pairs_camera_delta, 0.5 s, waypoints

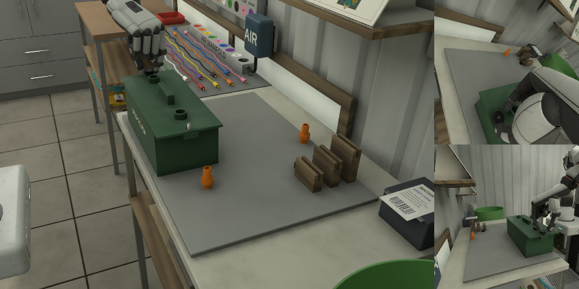R -197 -227 1215, 0 86 52, 88 25 -41, 15, tips 21 40 176, 22 90 178, 10 64 90, -14 60 81, -31 59 73. Base. Camera 612, 0 -85 -52

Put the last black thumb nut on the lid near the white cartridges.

position x=+42 y=-12 z=-36 rotation rx=-2.8 ry=-4.4 rz=-1.2 grip=+9 thumb thumb_x=+1 thumb_y=-6 thumb_z=+0 index index_x=-1 index_y=+8 index_z=+0 middle middle_x=-1 middle_y=-2 middle_z=+14 ring ring_x=+0 ring_y=-3 ring_z=+13 little little_x=+2 little_y=-4 little_z=+9 | base forward=+0 left=+0 turn_left=+0.0
